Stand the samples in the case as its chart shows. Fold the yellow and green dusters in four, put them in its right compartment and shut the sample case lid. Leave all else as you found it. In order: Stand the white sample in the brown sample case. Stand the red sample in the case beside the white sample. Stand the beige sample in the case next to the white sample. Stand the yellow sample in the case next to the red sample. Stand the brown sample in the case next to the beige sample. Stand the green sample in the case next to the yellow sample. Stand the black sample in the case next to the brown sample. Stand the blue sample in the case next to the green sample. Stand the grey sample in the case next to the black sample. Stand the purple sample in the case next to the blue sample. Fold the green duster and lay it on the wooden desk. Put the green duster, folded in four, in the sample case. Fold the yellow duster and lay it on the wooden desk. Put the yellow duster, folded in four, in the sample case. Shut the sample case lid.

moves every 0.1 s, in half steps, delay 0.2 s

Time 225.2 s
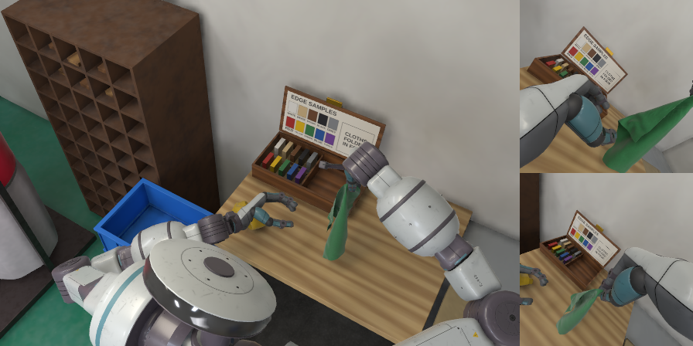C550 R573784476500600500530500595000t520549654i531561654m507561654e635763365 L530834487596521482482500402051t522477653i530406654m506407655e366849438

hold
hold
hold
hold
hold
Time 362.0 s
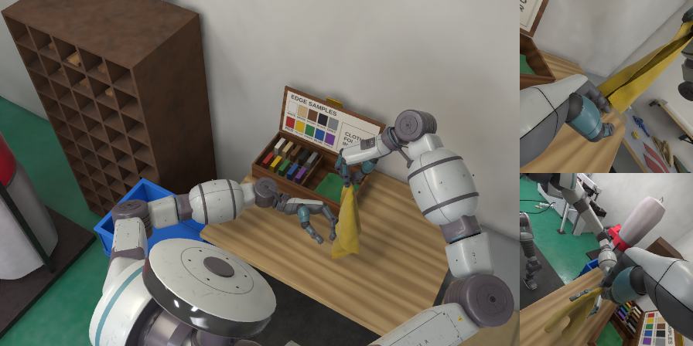C550 R571781477491600501401491513000t520553653i532564655m506562654e629768378 L560846474538521410408500461025t521464653i530419655m506420654e409829479

L514500507
hold
hold
hold
hold
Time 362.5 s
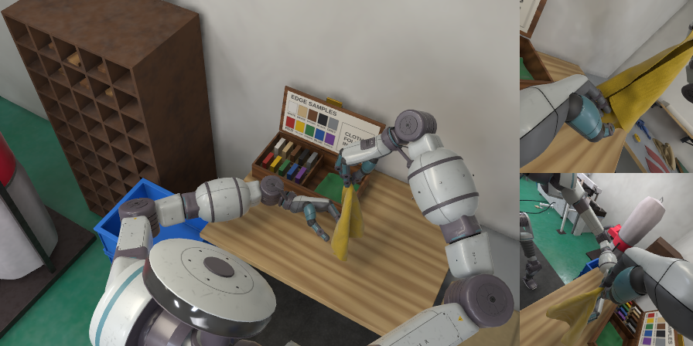C550 R571781477491600501401491513000t520553653i532564655m506562654e629768377 L564845476538521410408500461025t521464653i530419655m506420654e412830479

hold
hold
hold
Lt500503500i500497500m500497500
Lt500504500m500496500
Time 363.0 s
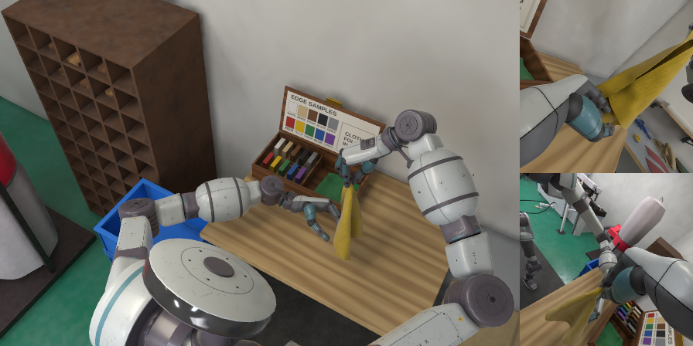C550 R571781477491600501401491513000t520553653i532564655m506562654e629768377 L564845476538521410408501461025t521464653i530419655m506420654e412830479

Li500497500
hold
hold
L500498500
L500494500
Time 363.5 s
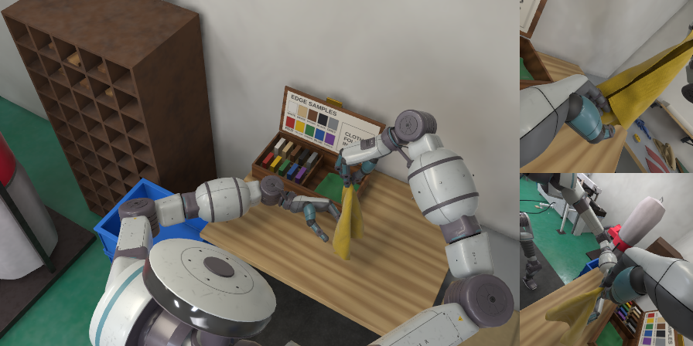C550 R571781477491600501401491513000t520553653i532564655m506562654e629768377 L564845476538521410408501461032t521468653i530416655m506416654e412830479

L500492500
L500490500
L500488503
L500486503
L500486503498502501500
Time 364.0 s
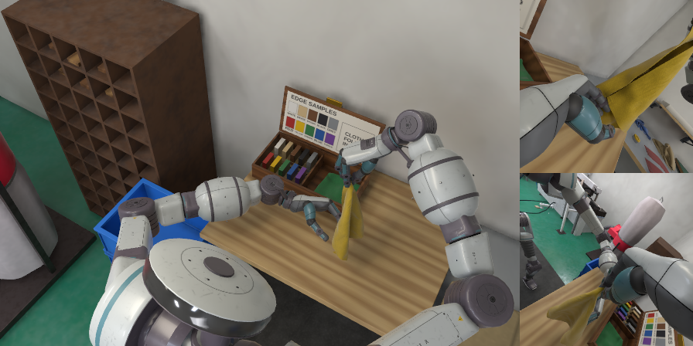C550 R571781477491600501401491513000t520553653i532564655m506562654e629768377 L564844476538521410408501461032t521468653i530416655m506416654e412829479

L500486500
L500486500
L498486501
L500486503
L500486503
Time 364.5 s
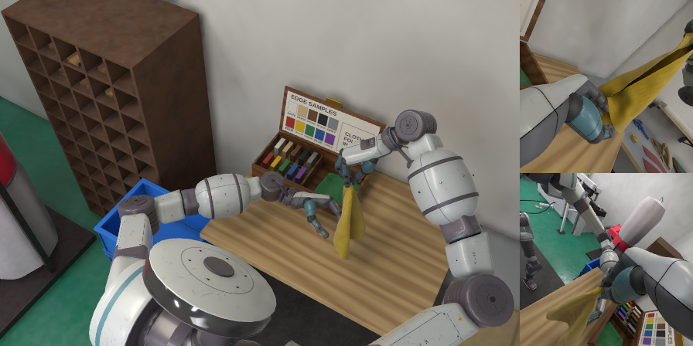C550 R571781477491600501401491513000t520553653i532564655m506562654e629768377 L564841476537521409408500462032t521468653i530416655m506416654e412828480

L500486500
L498486501
L498488501
L498490501
L500492500
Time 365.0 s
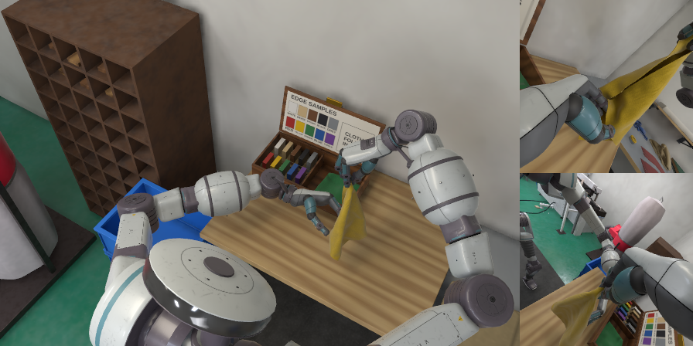C550 R571781477491600501401491513000t520553653i532564655m506562654e629768377 L564837476537521410408500462032t521468653i530416655m506416654e411826481

hold
hold
L500500500
hold
hold
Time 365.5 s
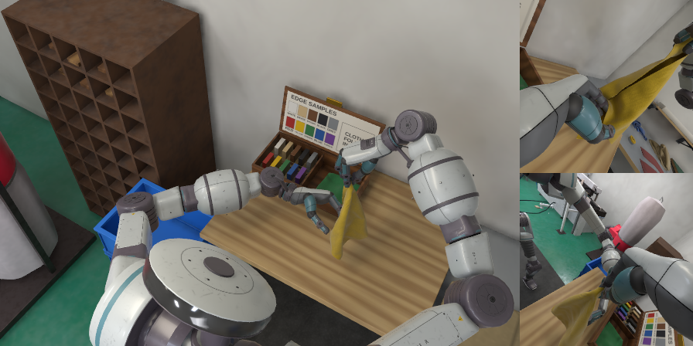C550 R571781477491600501401491513000t520553653i532564655m506562654e629768377 L564835476537521410408500462032t521468653i530416655m506416654e411825481

hold
hold
hold
L502500499e498492504
L502498496
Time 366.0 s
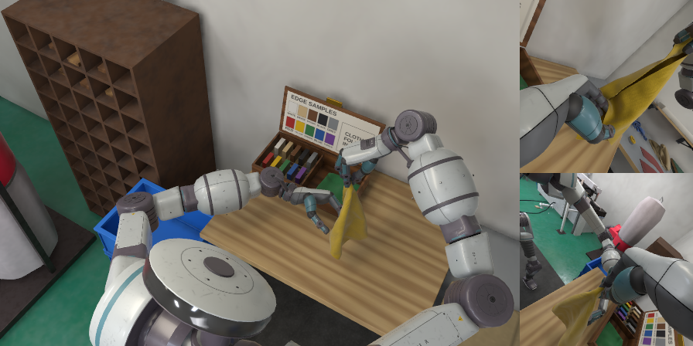C550 R571781477491600501401491513000t520553653i532564655m506562654e629768377 L564835476537521410408500462032t521468653i530416655m506416654e411825481

L502498493
L502498490
L504498492
L503498495
hold
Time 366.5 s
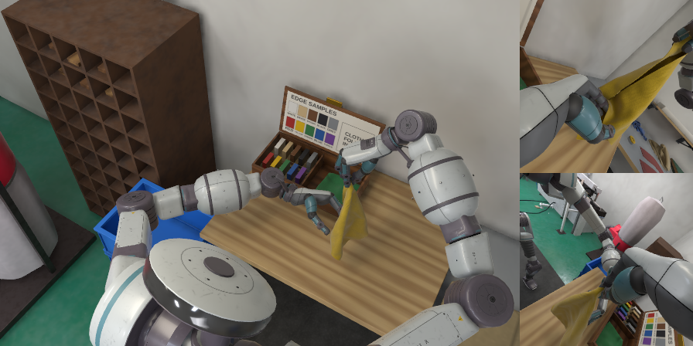C550 R571781477491600501401491513000t520553653i532564655m506562654e629768378 L564835475537521409408500462032t521468653i530416655m506416654e411824482

hold
hold
Lt500497500i500503500m500502500
Lt500494500i500506500m500504500
Lm500504500
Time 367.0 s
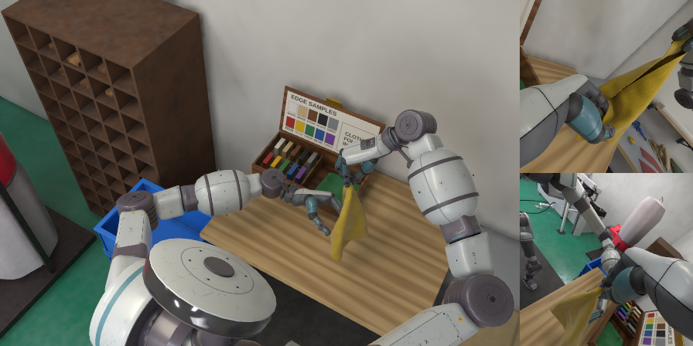C550 R571781477491600501401491513000t520553653i532564655m506562654e629768378 L564835475537521409408500462032t521468653i530416655m506416654e411824482

Lt500495500i500506500m500504500
Lt500496500i500506500m500504500
Lt500496500i500506500m500504500
Lt500496500i500506500m500504500
Lt500496500i500506500m500504500
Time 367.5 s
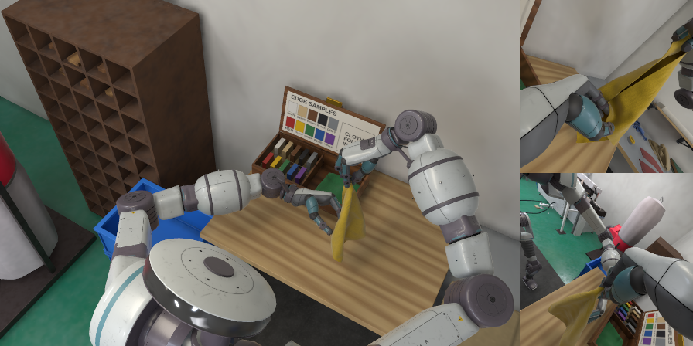C550 R571781477491600501401491513000t520553653i532564655m506562654e629768378 L564835475537521410408500462017t522461653i530425655m506422654e411824482

Lt500496500i500506500m500504500
Lt500496500i500507499m500505500
Lt500496500i500507499m500505500
Lt500496500i500506499m500505500
Lt500495500i500505500m500505500
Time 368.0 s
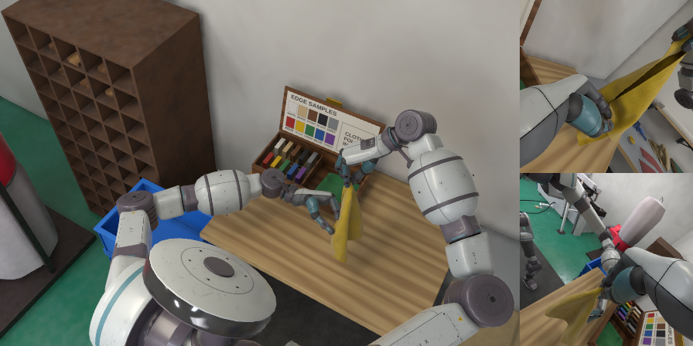C550 R571781477491600501401491513000t520553653i532564655m506562654e629768378 L564835475537521410408500462003t522455653i530434655m506428654e411824482

Lt500494499m500505500
Lt500493499m500505500
Lt500498499i500502499m500505500
Lt500497499i500503499m500500499
Lt501484495i499512496m500503498
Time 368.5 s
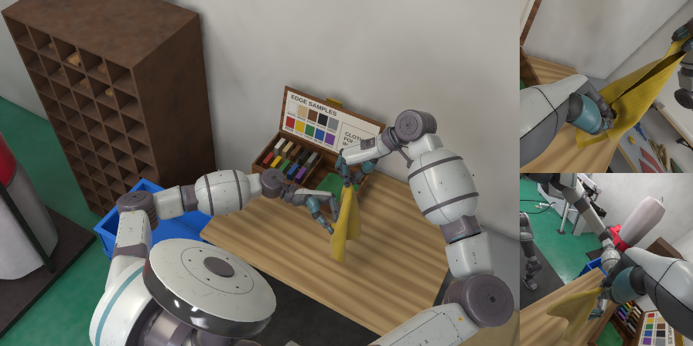C550 R571781477491600501401491513000t520553653i532564655m506562654e629768378 L564835475537521410408500462000t522453654i530436655m506436655e411824482

Lt503473489i499519492m500506496
Lt504466485i498524489m501509495
Lm501508496
Lt506475489i495515492
Li497515492
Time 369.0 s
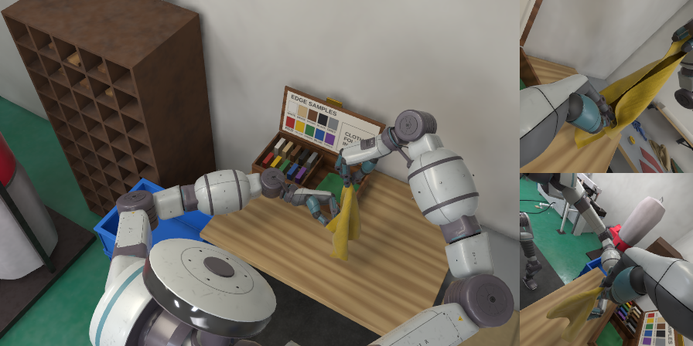C550 R571781477491600501401491513000t520553653i532564655m506562654e629768378 L564835475537521410408500462000t519444651i533443653m505437653e411824482

Lt507476489
hold
L500500500
hold
hold
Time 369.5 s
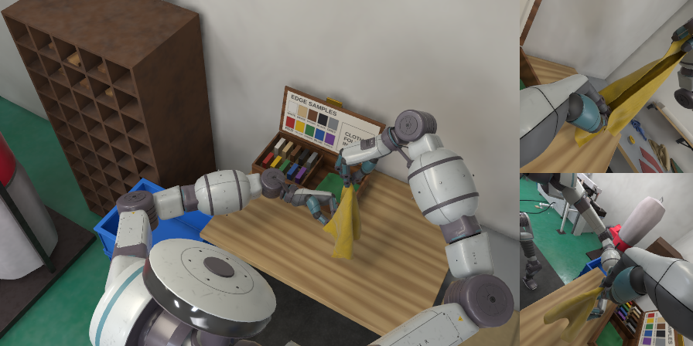C550 R571781477491600501401491513000t520553653i532564655m506562654e629768378 L564835475537521410408500462000t517443651i531443653m506436654e411824482

hold
hold
hold
hold
hold
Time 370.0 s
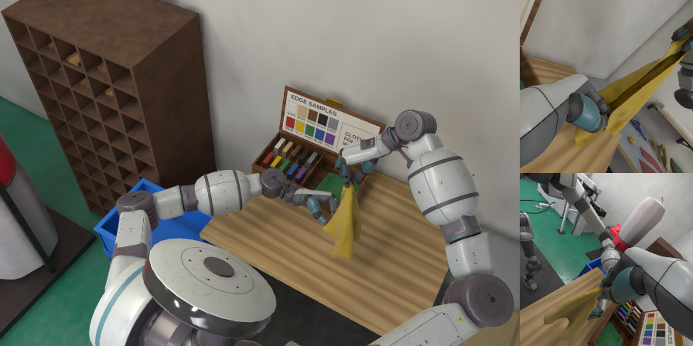C550 R571781477491600501401491513000t520553653i532564655m506562654e629768378 L564835474537521410408500462000t517443651i531443653m506436654e411824482

hold
hold
L497500500t507479490i498514493m501509495
L496500498t506496497i499499499m500497499
L493500498502504499500t504518502i501477503m500488500
L495498497502508499500t505524504i501473503m500482501
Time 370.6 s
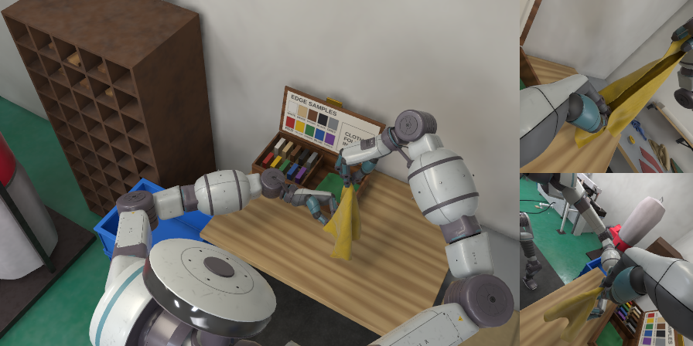C550 R571781477491600501401491513000t520553653i532564655m506562654e629768378 L564835474537521410408500462000t517443650i530442653m505435654e411824482

L496498498500512500500t504531504i500476502
L497498500500514500500t501519501i499485499m500486500
L497500503500516500500i499493499
L498500501500518500500
L498498501500518500500
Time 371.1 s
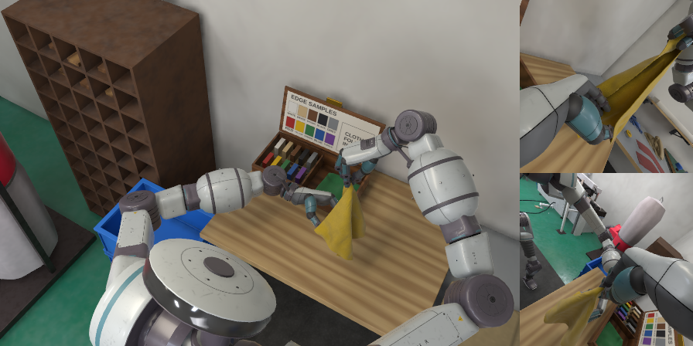C550 R571781477491600501401491513000t520553653i532564655m506562654e629768378 L562835474528521406404500471039t521472653i530412654m505413654e414825482

L497498503501518502500
L497498503501518502500
L497500503500516500500
L497500503500516500500
L498498501500518500500e533490509
